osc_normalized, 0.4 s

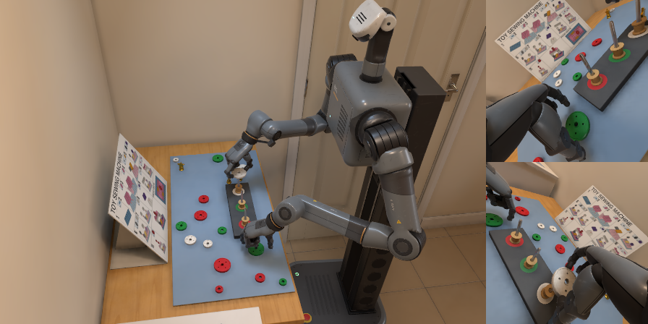R 444 -114 121, -2 -1 -100, 89 45 -2, 34, tips 18 12 110, 27 80 111, 6 45 65, -13 42 58. L 402 177 43, -1 1 -100, -98 19 1, 54, tips 17 3 124, 28 -91 125, 6 -44 75, -13 -40 67. Base. Camera 542 1135 1181, -7 -78 -63, -100 8 2

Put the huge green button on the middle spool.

[-0.003, 0.001, -0.081, 0.000, 0.000, 0.000, 0.62, 0.000, 0.000, 0.000, 0.000, 0.000, 0.000, 0.000, 0.000, 0.000, 0.000, 0.000, 0.000, 0.002, -0.005, -0.031, 0.000, 0.000, 0.000, 0.16, -0.002, -0.054, -0.021, -0.003, 0.028, -0.022, 0.000, 0.000, 0.000, 0.000, 0.000, 0.000, 0.000, 0.000, 0.000]
